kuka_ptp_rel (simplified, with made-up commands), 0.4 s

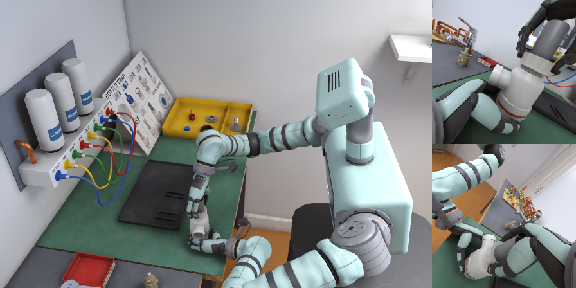R joints 63 29 -32 108 -151 105 146, 488 -5 122, 1 0 -100, 38 93 0, 41, tips 13 11 105, 18 64 105, 4 65 105. L joints 73 38 -100 117 125 99 -22, 487 -3 17, 54 -78 -32, -83 -56 0, 49, tips 13 -9 105, 18 -70 105, 3 -71 105. Torso joints 183. Base. Camera 343 818 991, 9 -80 -60, -99 -11 0

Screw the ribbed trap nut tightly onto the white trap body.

R: PTP_REL {A1 0.43, A2 0.13, A3 0.11, A4 -1.31, A5 2.55, A6 -0.30, A7 -3.46}
R: GRIP(44.5)
R: SET_thumb({thumb_x -1.8, thumb_y -26.7, thumb_z 5.5})
R: SET_index({index_x 0.9, index_y 17.6, index_z 3.8})
R: SET_middle({middle_x -0.4, middle_y 11.5, middle_z 2.8})
L: GRIP(34.0)
